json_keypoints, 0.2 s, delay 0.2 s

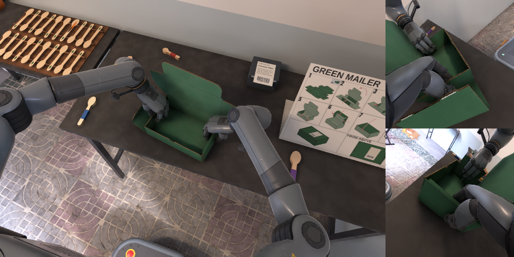R 621 -130 815, -3 3 -100, 7 100 3, 3, tips 16 38 122, 25 58 123, 6 57 124, -13 55 121. L 631 106 826, -5 7 -100, 11 99 6, 0, tips 16 -40 123, 24 -52 123, 6 -54 125, -13 -52 120. Base. Camera 209 -184 1659, 45 15 -88, 32 -95 0
{"right": {"points": [624.4, -134.4, 934.9, 620.1, -141.8, 814.7, 621.6, -118.8, 815.4], "thumb": [16.5, 38.1, 121.9], "index": [24.6, 58.4, 123.2], "middle": [5.6, 56.8, 124.0], "ring": [-13.3, 54.8, 120.5]}, "left": {"points": [637.1, 98.0, 946.0, 632.4, 116.3, 827.1, 630.1, 96.5, 825.8], "thumb": [16.0, -39.8, 122.8], "index": [24.0, -52.4, 123.5], "middle": [5.6, -53.9, 124.6], "ring": [-13.0, -51.8, 120.4]}, "base": [0.0, 0.0, 0.000]}

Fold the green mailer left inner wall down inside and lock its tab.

{"right": {"points": [626.2, -135.4, 933.6, 621.3, -141.5, 813.4, 622.6, -121.5, 814.0], "thumb": [21.2, 67.0, 107.9], "index": [23.5, 40.0, 114.5], "middle": [5.6, 47.7, 119.7], "ring": [-12.3, 48.0, 117.6]}, "left": {"points": [641.4, 96.7, 936.2, 634.0, 115.4, 817.4, 631.6, 95.6, 816.1], "thumb": [22.5, -75.0, 103.2], "index": [23.0, -34.8, 114.7], "middle": [5.6, -39.6, 117.0], "ring": [-13.1, -47.6, 118.9]}, "base": [0.1, 0.0, 0.000]}
